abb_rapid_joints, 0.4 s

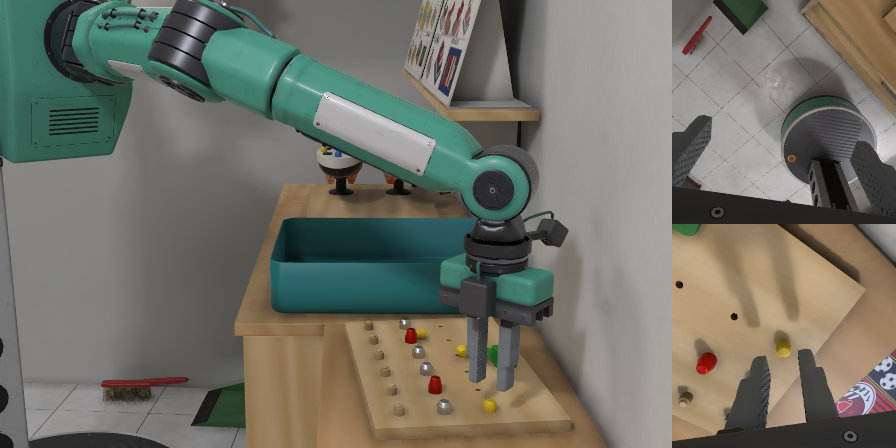R joints 71 95 -103 46 -66 69 -69, 243 -946 57, -1 -1 -100, 27 -96 1, 23. L joints 143 53 -125 94 120 -98 33, 552 371 437, 0 0 -100, 0 -100 0, 110. Torso joints 610. Base. Camera -349 -1545 431, 53 81 -24, 84 -55 0
T_ROB_R: MoveAbsJ [71.0,95.3,-102.9,46.0,-66.0,68.7,-69.3], vmax, fine, tool0;
T_ROB_R: g_MoveTo 23.0;
T_ROB_L: MoveAbsJ [142.5,52.8,-125.0,93.6,119.7,-97.9,33.3], vmax, fine, tool0;
T_ROB_L: g_MoveTo 110.0;
Set_torso [610.4];
Set_base [0.0,0.0,0.0];

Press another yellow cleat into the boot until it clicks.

T_ROB_R: MoveAbsJ [70.8,95.3,-103.1,46.4,-65.7,68.2,-69.0], vmax, fine, tool0;
